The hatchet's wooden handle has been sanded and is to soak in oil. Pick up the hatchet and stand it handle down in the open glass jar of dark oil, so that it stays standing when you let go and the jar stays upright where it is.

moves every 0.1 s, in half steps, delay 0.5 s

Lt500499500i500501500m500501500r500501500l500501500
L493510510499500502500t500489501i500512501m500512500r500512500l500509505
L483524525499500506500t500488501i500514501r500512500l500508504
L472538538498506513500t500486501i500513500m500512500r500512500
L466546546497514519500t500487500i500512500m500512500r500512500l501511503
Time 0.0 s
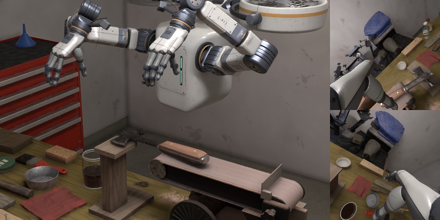C522 R419638665500600500428500431096t515488623i521606624m504606625r487607622l472604602e416619740 L493621615500600500572500569096t515512623i521394624m504394625r487393622l472396602e565613636

L464548545496520525500t500488500i500512500m500512500r500512500l500513502
L466544541497524528500t500488500i500512500m500512500r500512500l500512501
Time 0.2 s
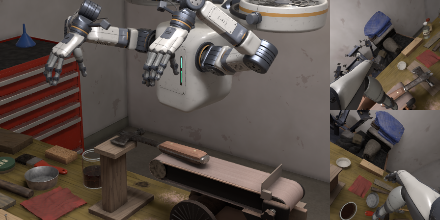C522 R419638665500600501428500431096t515488623i521606624m504606625r487607622l472604602e416619740 L492622616500600500573500569095t515509624i521399625m504397625r488397622l472398604e565613636

L471540539497526528500t500490500i500505500m500511500r500511500l500507499
L473538536497526528500t500497500i500505500m500505500r500505500l500501499
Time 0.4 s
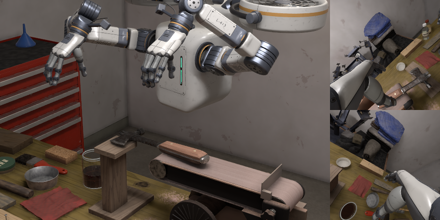C522 R419638665500600501428500431096t515488623i521606624m504606625r487607622l472604602e416619740 L489626619495600499574504568077t515499624i521409625m504406625r488406622l472406607e566615636

L477536533499524529500t500498500m500504500r500504500l500502500
L479534530499524529500t500501500i500501500m500501500
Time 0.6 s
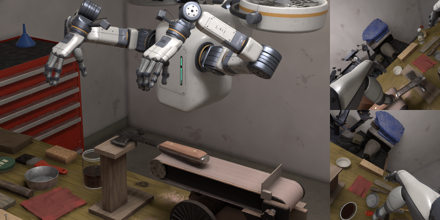C522 R419638665500600501428500431096t515488623i521606624m504606625r487607622l472604602e416619740 L485631625486599498578512562061t515491624i521417625m504414625r488414622l473414610e570619636

L479534528496524530500t500492499i500504500m500503500
L482534527496522530500t500499500i500501500m500501500
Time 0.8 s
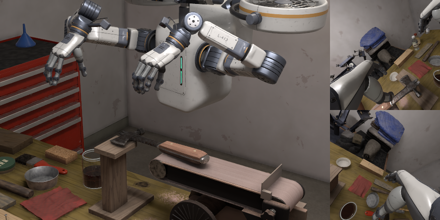C522 R419638665500600501428500431096t515488623i521606624m504606625r487607622l472604602e416619740 L481635629476597499581521554048t515484625i521423625m504421625r488421622l473421610e573623637

L485534526498522530500t500492499i500505499m500503499
L486532524497522532500t500501500i500499500m500499500
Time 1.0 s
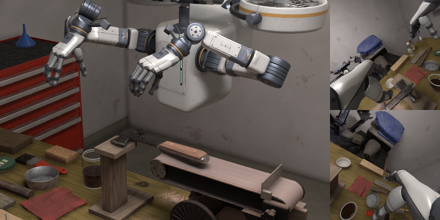C522 R419638665500600501428500431096t515488623i521606624m504606625r487607622l472604602e416619740 L478639633466594501583530547044t515484625i521425625m504424625r488423622l473421609e578627639

L488534525496520534500m500499500
L489532526496518534500
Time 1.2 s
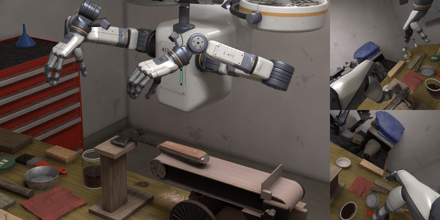C522 R419638665500600501428500431096t515488623i521606624m504606625r487607622l472604602e416619740 L475643636456590503584539539042t515482624i521425625m504425625r488425622l473423610e581630641

L493528523496514530500
L497520514498506521500
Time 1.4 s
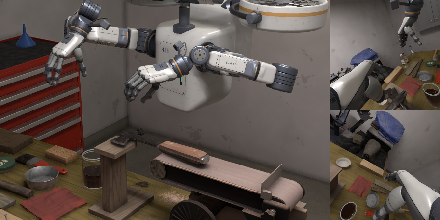C522 R419638665500600501428500431096t515488623i521606624m504606625r487607622l472604602e416619740 L473646639447585506581549532037t515479624i521427625m504426625r488425622l473423610e585633643

L498516508498502517500
L499514511497504514500
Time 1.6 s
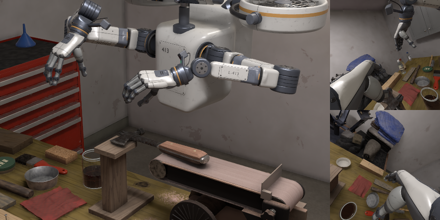C522 R419638665500600501428500431096t515488623i521606624m504606625r487607622l472604602e416619740 L472650642438578509577559525038t515479624i521427625m504426625r488425622l473423610e587634645

L500516513496506516500
L502524519497506523500
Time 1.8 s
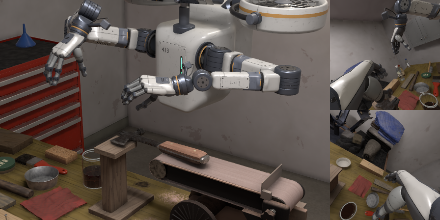C522 R419638665500600501428500431096t515488623i521606624m504606625r487607622l472604602e416619740 L471652644430570512571568520039t515480624i521426625m504425625r488425622l473423610e588635646

L507532521496502531500
L513534520490494533500
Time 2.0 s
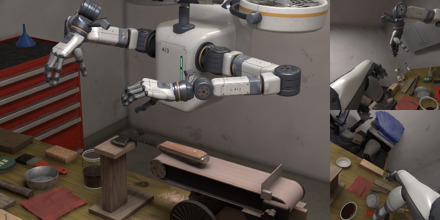C522 R419638665500600501428500431096t515488623i521606624m504606625r487607622l472604602e416619740 L470654645425566512566572519039t515480624i521426625m504425625r488425622l473423610e589635647

L520534519488488532500
L524530514488482530500
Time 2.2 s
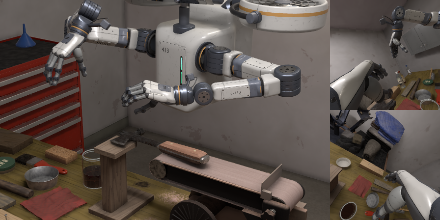C522 R419638665500600501428500431096t515488623i521606624m504606625r487607622l472604602e416619740 L470655647422561512562576516039t515480624i521426625m504425625r488425622l473423610e589636647

L527526509487476527500
L530522504487472522500
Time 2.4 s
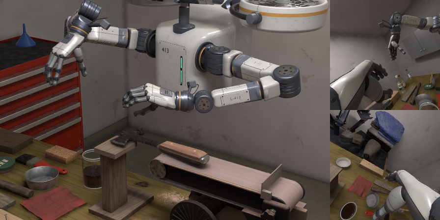C522 R419638665500600501428500431096t515488623i521606624m504606625r487607622l472604602e416619740 L471659649416552512553583515039t515480624i521426625m504425625r488425622l473423610e588636646

L529520501485470517500
L528516498484470514500
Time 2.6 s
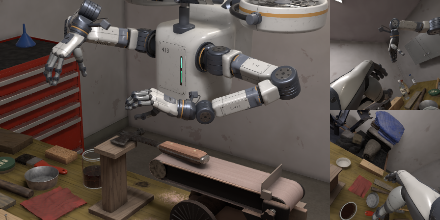C522 R419638665500600501428500431096t515488623i521606624m504606625r487607622l472604602e416619740 L473662651409542506542590513039t515480624i521426625m504425625r488425622l473423610e586637645

L528516494485470513500
L528514489484468510500
